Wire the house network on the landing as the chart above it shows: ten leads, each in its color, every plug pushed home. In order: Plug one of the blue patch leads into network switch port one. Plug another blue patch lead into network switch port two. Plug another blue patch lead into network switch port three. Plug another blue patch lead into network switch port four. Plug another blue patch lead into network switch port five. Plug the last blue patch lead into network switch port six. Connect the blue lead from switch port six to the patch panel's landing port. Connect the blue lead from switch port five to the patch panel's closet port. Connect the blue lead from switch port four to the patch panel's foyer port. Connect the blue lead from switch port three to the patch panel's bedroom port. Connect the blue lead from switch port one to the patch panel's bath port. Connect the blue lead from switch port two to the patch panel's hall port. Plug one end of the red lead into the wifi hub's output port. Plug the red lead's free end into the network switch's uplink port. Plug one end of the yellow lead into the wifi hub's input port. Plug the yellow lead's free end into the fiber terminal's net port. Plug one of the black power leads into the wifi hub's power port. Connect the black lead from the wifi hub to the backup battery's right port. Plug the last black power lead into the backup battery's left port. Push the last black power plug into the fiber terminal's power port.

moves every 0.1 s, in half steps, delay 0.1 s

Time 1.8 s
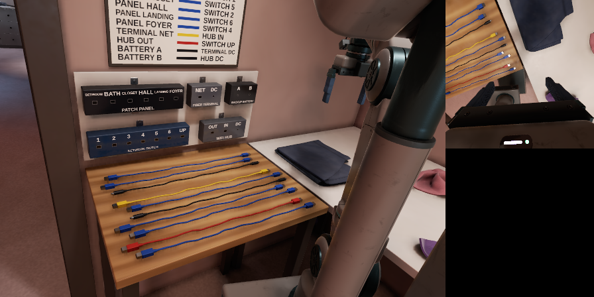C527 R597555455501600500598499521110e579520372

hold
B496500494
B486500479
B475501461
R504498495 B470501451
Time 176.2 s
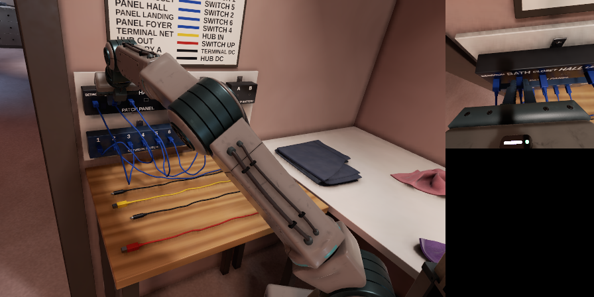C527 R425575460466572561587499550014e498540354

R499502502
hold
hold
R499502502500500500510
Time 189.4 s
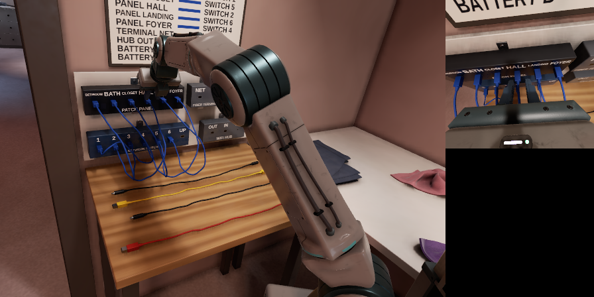C527 R454569467467571562588499548024e514525352

R620486469492534497500
R625490473492536497500
R625494473492538497500e523480451
R626500471492538497500e518486453
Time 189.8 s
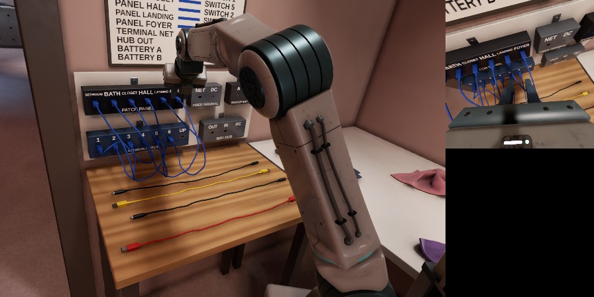C527 R477565460481574565596500527024e522517341

R624508470492538497500
R624522470494538498500
R620536471496538499500
R615550471498538499500
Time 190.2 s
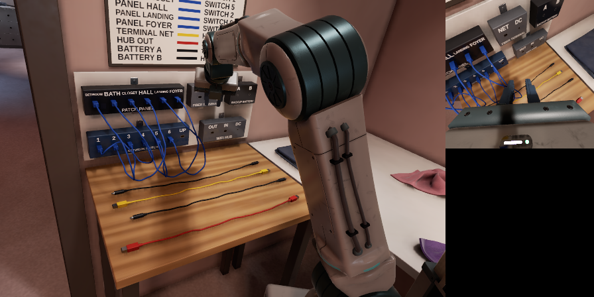C527 R503567454499577564600500501024e527514331

R608562475501536498500
R601574477503534499500
R594582477503532497500
R591586476503532497500
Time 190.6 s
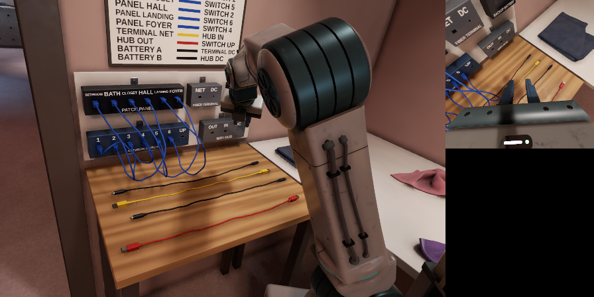C527 R526580449515577562597501476024e524515326

R588586477503532497500
R588588477503530499500
R588588477503530499500
R588588477503530497500
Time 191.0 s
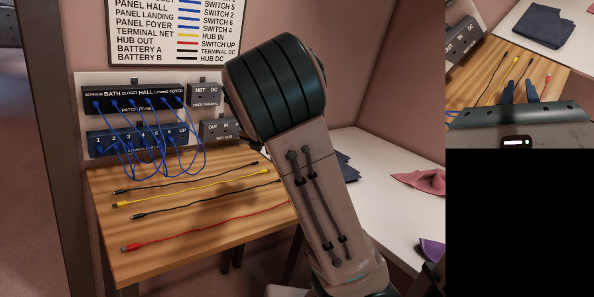C527 R545598444530575559589500455024e515520329

R580584481503530497500
R572576486503528497500
R562570491503526499500
R553566499503526499500
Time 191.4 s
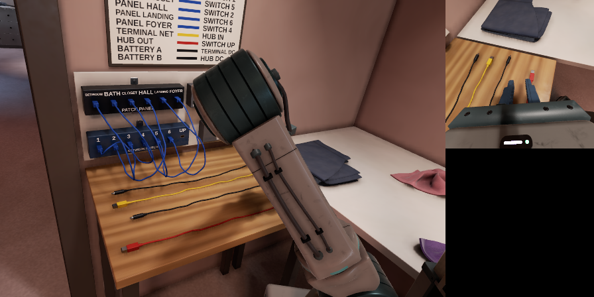C527 R562616440543573553577500437024e506528340

R547560505501524496500
R537554510501522496500
R527544509503518497500
R516528508503512499500
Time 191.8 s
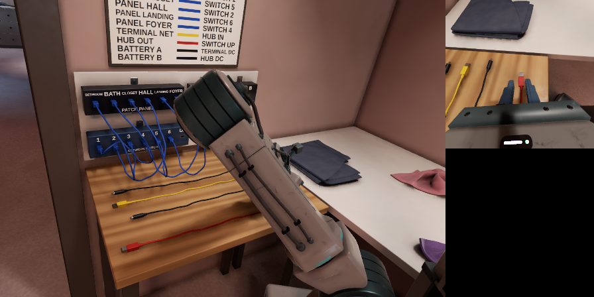C527 R572629441554571545565500424024e500538354

R507512504500506500500
hold
R500500500
hold
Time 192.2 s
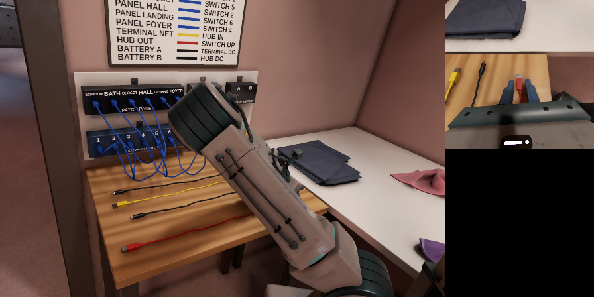C527 R574633442557571543560500420024e497542358

R500500500
R502504501
R502510501
R503514503500502500500
R501514503
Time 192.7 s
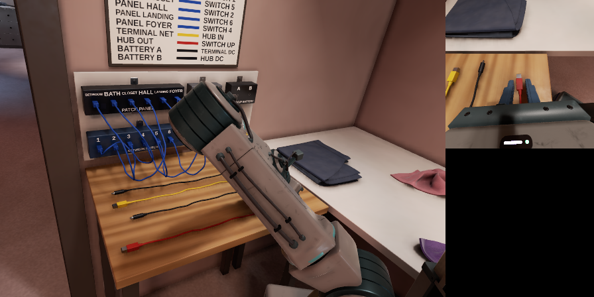C527 R575634442557571542560500420024e497543359

R501512503
R500510500
R500508500
R500506500
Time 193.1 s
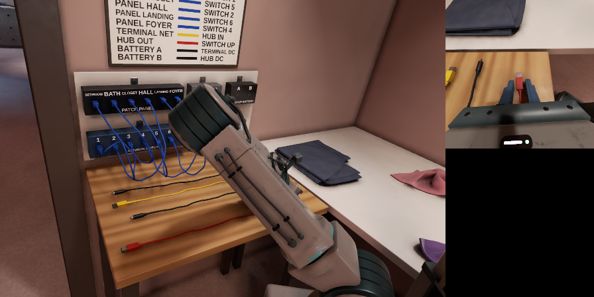C527 R575637443557571542559500420024e497544361

R500504500500500500476
hold
hold
hold
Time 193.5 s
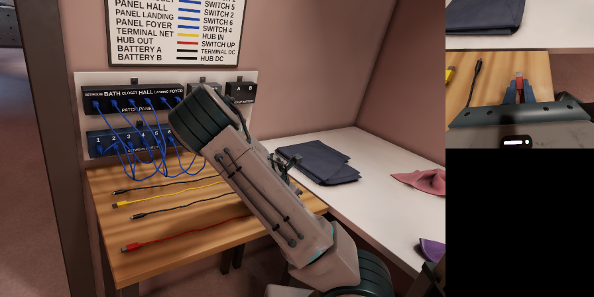C527 R575637442557570542559500420014e497545361

R498492499499496504500
R496472494496492507500
R487448489492484512500
R467428491487472514500
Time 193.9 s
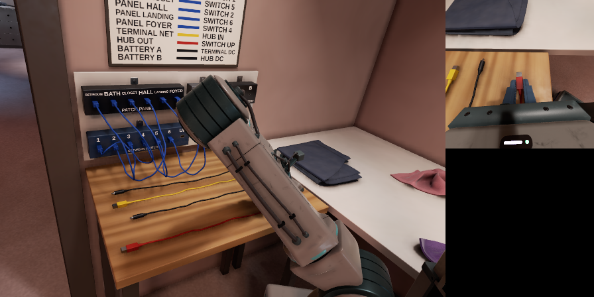C527 R574634442553573543563500422014e500540360

R448424504485462512500
R425436523489452509500
R407454538492446506500
R401464549494442504500
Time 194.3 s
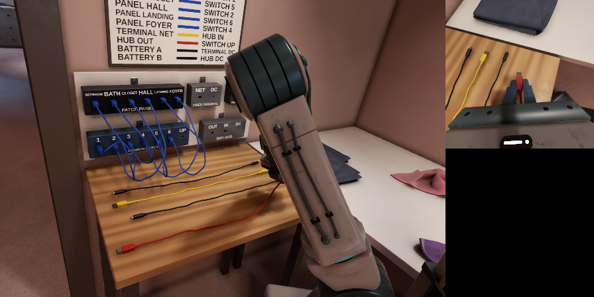C527 R561619444533581549583500444014e517522348

R400470557497442503500
R402474566499442502500
R405478576504442499500
R412482584510444501500
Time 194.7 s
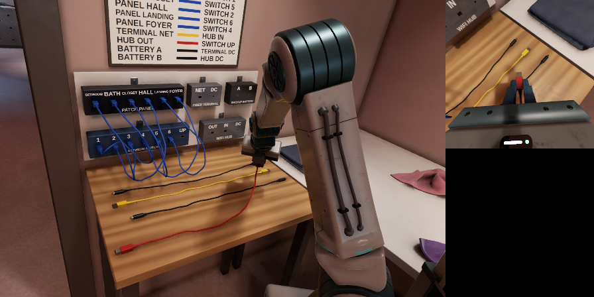C527 R540613456510582556599499483014e531515350

R419486591512448502500e547506568
R428490596514450503500e543516578
R431498593516454503500e552522585
R440502590515460505500
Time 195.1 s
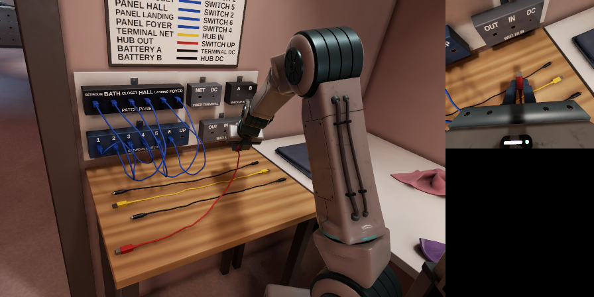C527 R524610475487577563598499521014e540516364

R447506583513466506500
R454512575508472507500
R463518566505478504500
R469522555503484503500
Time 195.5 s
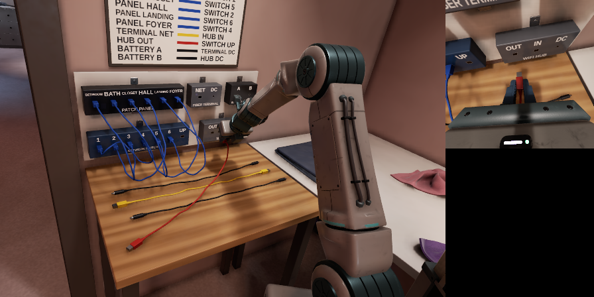C527 R513612492470571563590500543014e551523381

R475522542501488503500
R485516527
R494508513500498500500
hold
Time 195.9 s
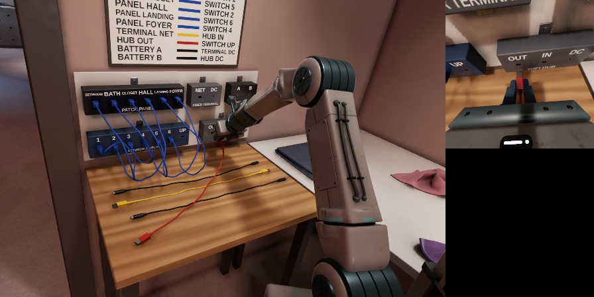C527 R508615500465570562587500549014e553530391

R500502500
hold
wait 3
R499498504
R498494506497500501500
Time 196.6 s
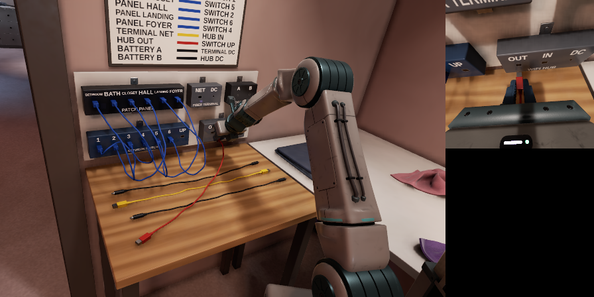C527 R508615500465571562587500549014e553530391

R497492508
R497492508497500501500
R497494509
R495494509
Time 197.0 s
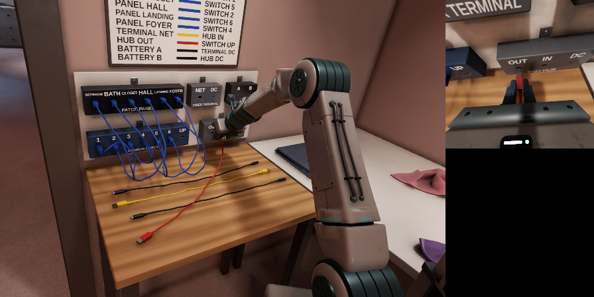C527 R508614501465571561587501549014e551531392

R493496508
R494498511
R494502511
R495502509
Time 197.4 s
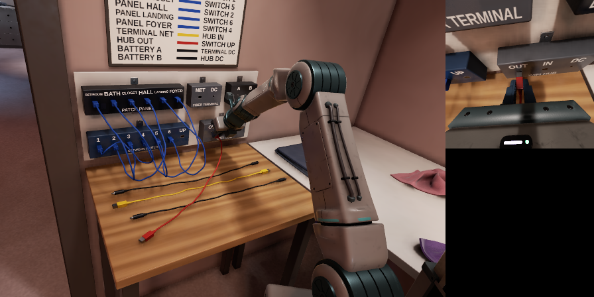C527 R506613503465571561587501549014e550532392

R494502511500500500500
R494502513
R493500515
R491500514500500500500
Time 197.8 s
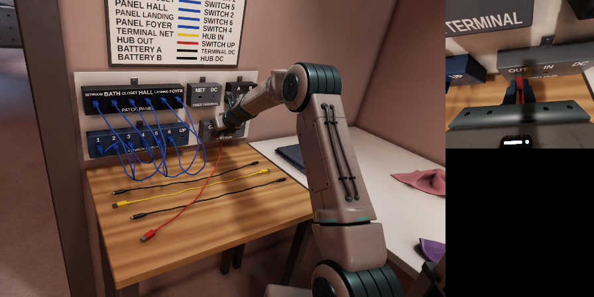C527 R505613505465572560587501549014e549534394

R490502518
R489502520
R490502518
R489502521
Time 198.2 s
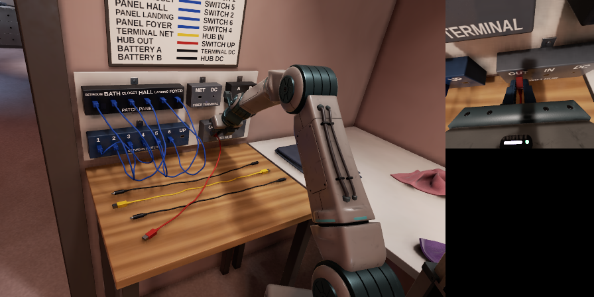C527 R505613506465572559587502550014e547535395

R483502526
R497504503502500501500
R497502503
hold
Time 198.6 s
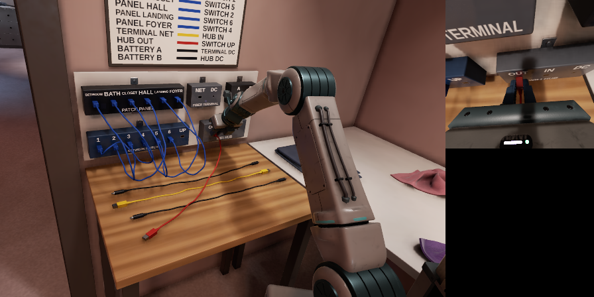C527 R505613506465573559587501550014e547535395

hold
hold
hold
R496502501501500503500
hold
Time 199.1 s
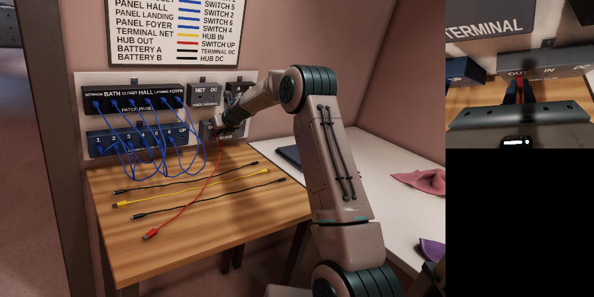C527 R505613506465573559587501550014e547535394

R498500499502500501500
hold
hold
R498500499500500500510
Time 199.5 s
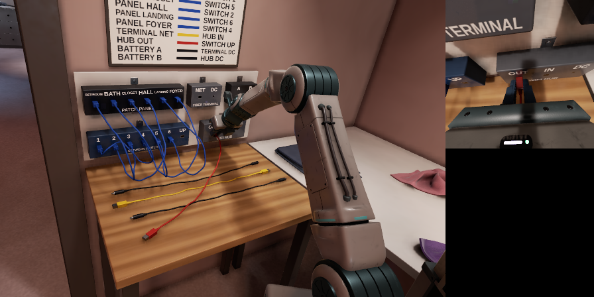C527 R505613506465572560587501550014e548534394

hold
hold
hold
R501498498
R507486485
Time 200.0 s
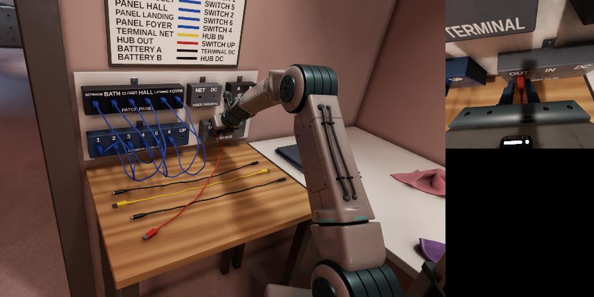C527 R504613506465572560587501550024e548534394

R515470469502498501500
R520460439503492499500
R519466413501482498500
R509482391497470497500
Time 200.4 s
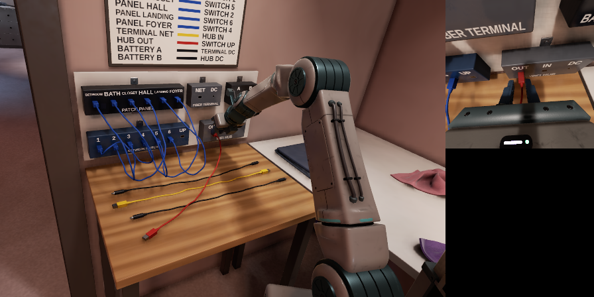C527 R507608499463571560586501552024e552528389

R503502379495462496500
R497512372495458496500
R495514370495456496500
R494514369493454496500
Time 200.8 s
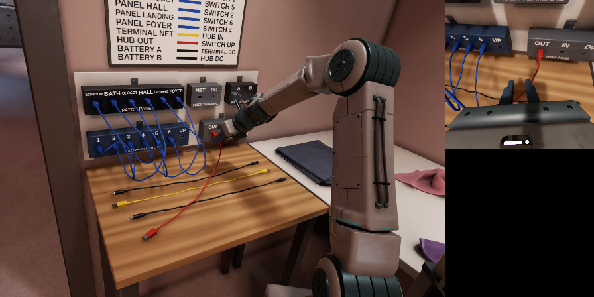C527 R508607475452573548571500571024e566519378

R489514370496454494500
R480516371497450495500
R471518372497446497500
R459520377496444499500
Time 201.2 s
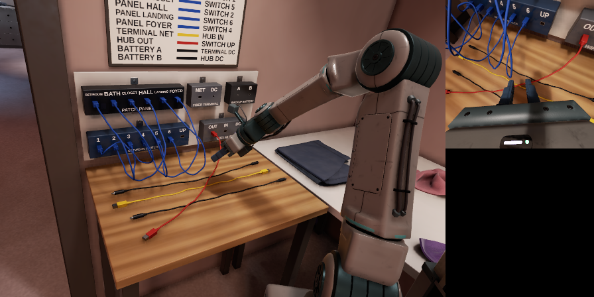C527 R506610448442577529544499590024e573514368

R449522382497440501503
R437522388499438504500
R429522398499438504500
R423524404498438506500
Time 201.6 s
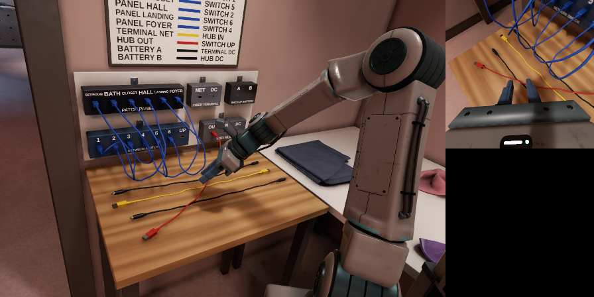C527 R496615423436577502503500600027e575514368

R422524412498440506500
R429526423498444506500
R436530432498448506500
R448534442496454505500
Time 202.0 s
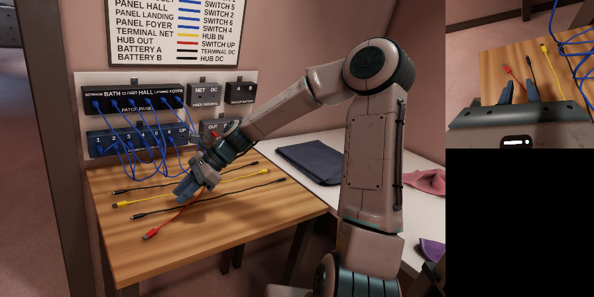C527 R480620405439574474461500592027e570520380

R458538454496460505500
R467542461497466503500
R473542468497470503500
R482530479499480504500
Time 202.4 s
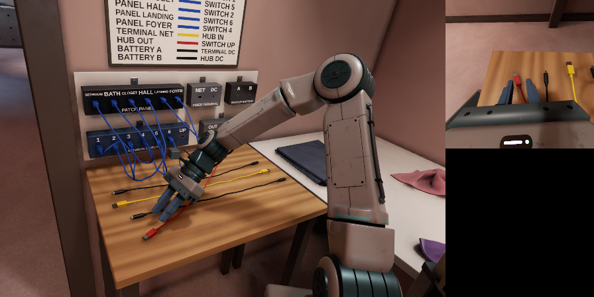C527 R471628394447572454435500576027e563530392

R491518490499488502500
R497508495
hold
hold
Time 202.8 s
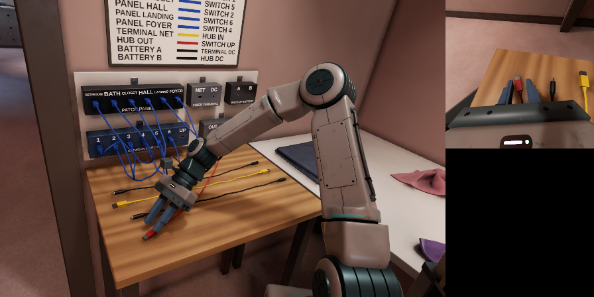C527 R468633391452571448427500568027e559535397

hold
hold
R499504497
R499510497500498500500
R499514497
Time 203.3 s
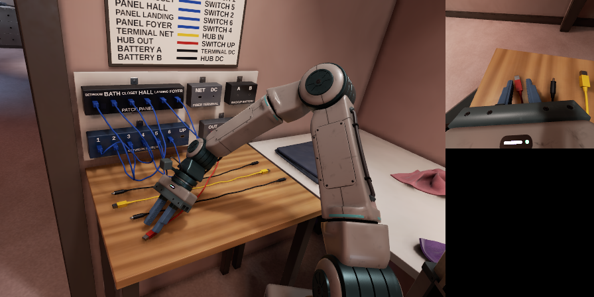C527 R468634391452571448427500568027e559535397

R501514498
R501512498
R500510500
R500508500
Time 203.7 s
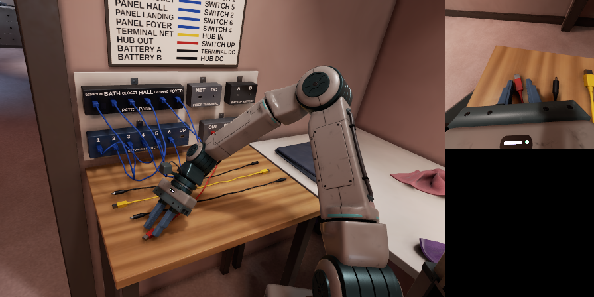C527 R468636390452571448426500568027e558537399

R500504500500500500473
hold
hold
hold
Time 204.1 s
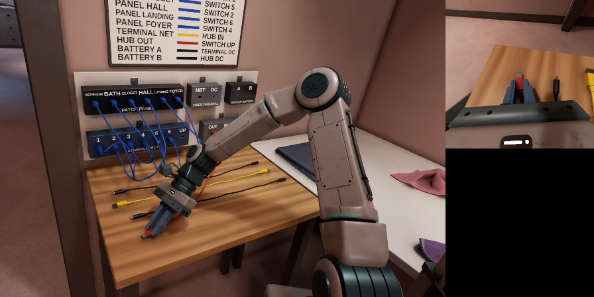C527 R468637391452571448426500568014e558538399

R500496500
R506480502500506500500
R513458504500514500500
R528436518502526501500
R543424536501536498500
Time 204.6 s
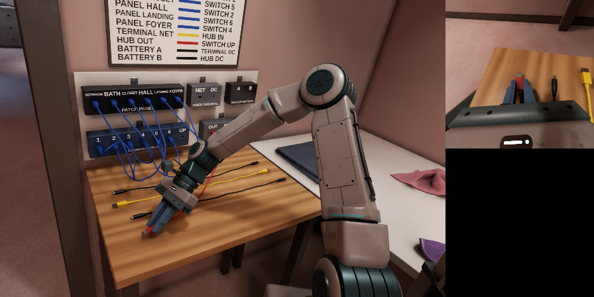C527 R469633391450571450430500571014e561534396

R562436559501544498500
R572456579501548498500e549452430
R579472592501550496500e539464441
R578478594501550496500
